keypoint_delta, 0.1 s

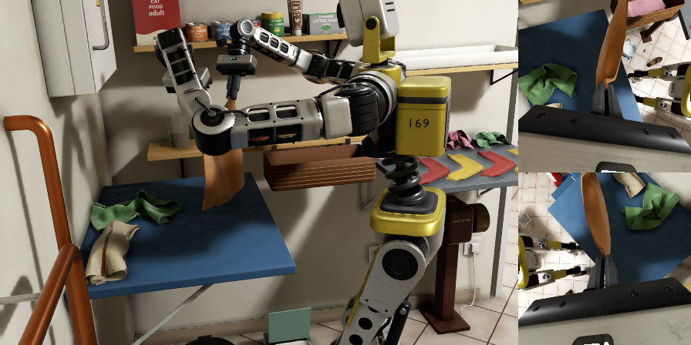R -95 268 1550, -18 86 -47, -93 0 37, 4. L -171 268 1362, 18 87 46, 93 0 -37, 3. Base. Camera 588, -2 31 95, 100 5 0

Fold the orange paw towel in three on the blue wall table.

R500500500496500502504500498 L500500500504500498496500501 B500500503
